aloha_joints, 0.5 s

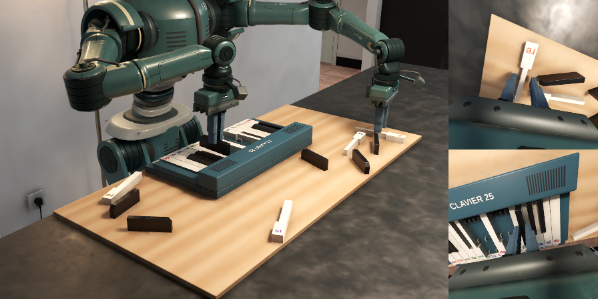R joints 79 51 -77 123 -92 100 72, 366 -191 99, -3 -3 -100, -2 -100 3, 11. L joints 92 32 -104 62 -82 80 -144, 590 249 49, -1 1 -100, 12 -99 -1, 28. Torso joints 436. Base. Camera 1138 -1120 587, -57 72 -40, 78 62 -1
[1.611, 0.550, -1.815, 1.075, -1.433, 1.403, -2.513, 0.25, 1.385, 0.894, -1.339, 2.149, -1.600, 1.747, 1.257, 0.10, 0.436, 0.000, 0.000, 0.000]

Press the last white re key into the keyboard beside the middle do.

[1.589, 0.547, -1.819, 1.071, -1.442, 1.382, -2.514, 0.01, 1.345, 0.904, -1.364, 2.168, -1.674, 1.705, 1.251, 0.00, 0.436, 0.000, 0.000, 0.000]
